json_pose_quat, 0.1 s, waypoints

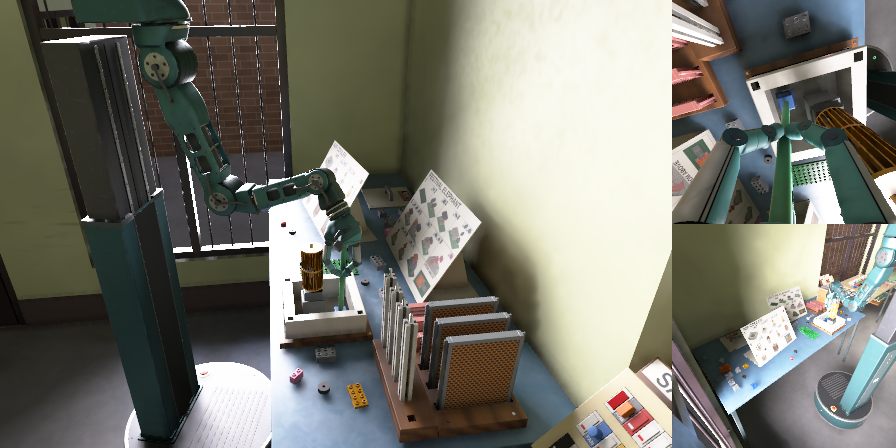R 495 -70 925, 0 -3 -100, -87 50 -1, 7, tips 0 -8 151, 8 5 150, -15 9 153. Base. Camera 613 -1076 1565, -12 89 -44, 99 13 -1
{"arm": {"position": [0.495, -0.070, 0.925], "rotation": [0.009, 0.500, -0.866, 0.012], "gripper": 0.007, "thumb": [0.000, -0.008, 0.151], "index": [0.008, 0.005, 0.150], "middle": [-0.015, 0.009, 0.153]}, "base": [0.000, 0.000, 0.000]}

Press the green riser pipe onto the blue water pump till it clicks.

{"arm": {"position": [0.492, -0.068, 0.909], "rotation": [0.017, 0.500, -0.866, 0.007], "gripper": 0.000, "thumb": [0.000, -0.002, 0.148], "index": [0.001, 0.001, 0.146], "middle": [0.000, 0.005, 0.147]}}
